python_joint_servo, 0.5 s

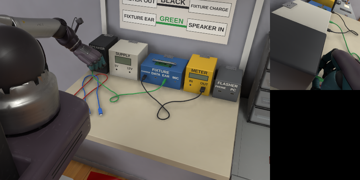R joints -54 98 -74 60 46 62 116, 658 121 27, 33 -5 -94, -15 -99 0, 0, tips 14 36 106, 19 54 109, 6 45 63, -10 43 56, -22 41 51. Torso joints 820. Base. Camera -256 -306 579, 80 23 -55, 28 -96 1
arm.servo_j([-0.951, 1.713, -1.291, 1.050, 0.802, 1.082, 2.028])
arm.gripper.move(0.000)
arm.move_thumb(0.014, 0.036, 0.106)
arm.move_index(0.019, 0.054, 0.109)
arm.move_middle(0.006, 0.045, 0.063)
arm.move_ring(-0.010, 0.043, 0.056)
arm.move_little(-0.022, 0.041, 0.051)
torso.move(0.820)
base.move(0.000, 0.000, 0.000)

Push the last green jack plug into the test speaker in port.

arm.servo_j([-0.957, 1.709, -1.289, 1.062, 0.801, 1.076, 2.023])
arm.gripper.move(0.011)
arm.move_thumb(0.016, 0.026, 0.107)
arm.move_index(0.018, 0.066, 0.108)
arm.move_middle(0.006, 0.044, 0.068)
arm.move_ring(-0.010, 0.041, 0.060)
arm.move_little(-0.022, 0.041, 0.054)
